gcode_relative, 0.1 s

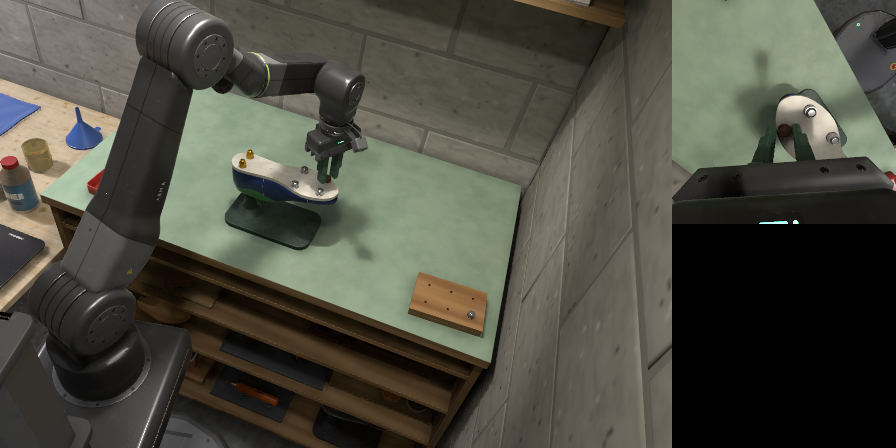R 522 -333 178, 0 0 -100, -70 71 0, 24. Base. Camera -413 -366 962, 71 0 -71, 12 -98 13

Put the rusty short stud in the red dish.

G91 G1 X0.8 Y0.4 Z-0.1 A0.0 B0.0 C-10.2 S23.6
